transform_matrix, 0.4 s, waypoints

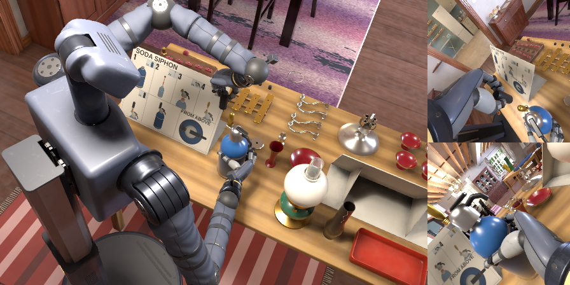R 519 -56 143, 36 92 -13, 93 -36 1, 95, tips 16 -11 123, 21 99 125, 4 99 125, -12 98 122, -26 94 107. L 502 17 387, 0 1 -100, 5 -100 -1, 17, tips 15 -30 124, 24 -60 125, 6 -64 125, -10 -43 56, -22 -42 51. Base. Camera -195 -606 1392, 43 40 -81, 75 -65 8
right matrix: 0.040 0.931 0.363 0.519 0.122 -0.365 0.923 -0.056 0.992 0.007 -0.128 0.143; gripper: 0.095; thumb: 0.016 -0.011 0.123; index: 0.021 0.099 0.125; middle: 0.004 0.099 0.125; ring: -0.012 0.098 0.122; little: -0.026 0.094 0.107
left matrix: 0.999 0.049 -0.003 0.502 0.049 -0.999 0.006 0.017 -0.003 -0.006 -1.000 0.387; gripper: 0.017; thumb: 0.015 -0.030 0.124; index: 0.024 -0.060 0.125; middle: 0.006 -0.064 0.125; ring: -0.010 -0.043 0.056; little: -0.022 -0.042 0.051
base: 0.000 0.000 0.000

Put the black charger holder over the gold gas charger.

right matrix: 0.050 0.932 0.358 0.518 0.126 -0.362 0.924 -0.056 0.991 -0.001 -0.135 0.138; gripper: 0.080; thumb: 0.010 0.021 0.128; index: 0.021 0.079 0.126; middle: 0.004 0.088 0.124; ring: -0.012 0.093 0.122; little: -0.026 0.093 0.107
left matrix: 0.998 0.071 0.002 0.520 0.071 -0.998 -0.003 -0.014 0.001 0.003 -1.000 0.379; gripper: 0.003; thumb: 0.018 -0.057 0.114; index: 0.021 -0.047 0.120; middle: 0.006 -0.049 0.118; little: -0.022 -0.041 0.051
